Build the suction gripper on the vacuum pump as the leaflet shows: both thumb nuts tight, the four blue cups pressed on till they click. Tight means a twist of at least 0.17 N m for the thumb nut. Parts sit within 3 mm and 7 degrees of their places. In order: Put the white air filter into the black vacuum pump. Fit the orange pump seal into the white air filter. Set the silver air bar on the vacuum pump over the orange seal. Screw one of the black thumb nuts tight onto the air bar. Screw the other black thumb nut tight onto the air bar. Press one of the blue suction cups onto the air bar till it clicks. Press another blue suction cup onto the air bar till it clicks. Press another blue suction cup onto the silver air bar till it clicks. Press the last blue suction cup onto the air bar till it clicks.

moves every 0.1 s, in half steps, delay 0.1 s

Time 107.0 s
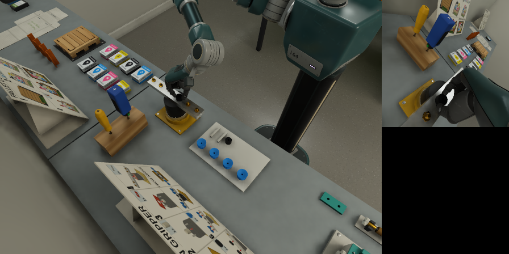C555 R479653391499600499411500546009t515529624i515562625m506544564r490541557l478541552e487584460

R506498499502620498500e509468416
R506498499500620500500e511478433
R504500499500620498500r499502499e506492452
R504498497500620500500
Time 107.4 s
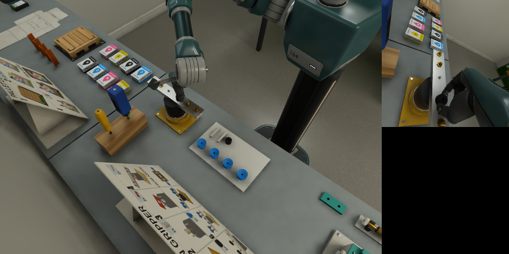C555 R479654391499600500473499596009t515529624i515562625m506545563r490542556l478542551e488578443

R504498497500620498500
R504498497500620500500
R502498496498620500500
R502498496498618500500
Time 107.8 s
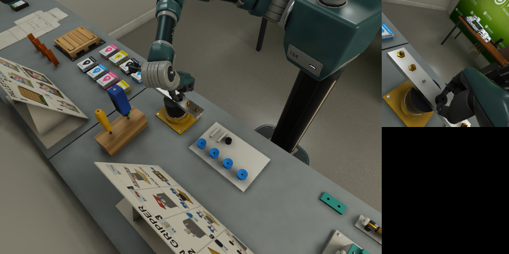C555 R480654391499600501553499585009t515529624i515562625m506545563r489543556l478542551e487581440

R502496496498618500500
R502496498500618500500
R500496498500620500500
R500496498498620502500
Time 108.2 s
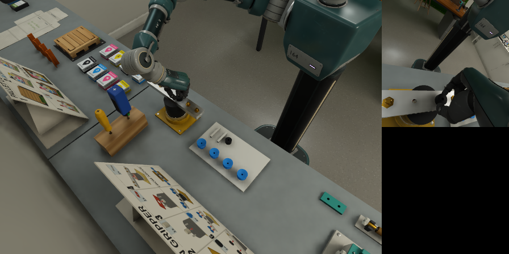C555 R480654391500600501598500519009t516529624i515562625m506545563r489543556l478542551e486584451

R500496498498620502500
R500496498498620502500
R500496500500618500500e528514608
R500496500500618502500
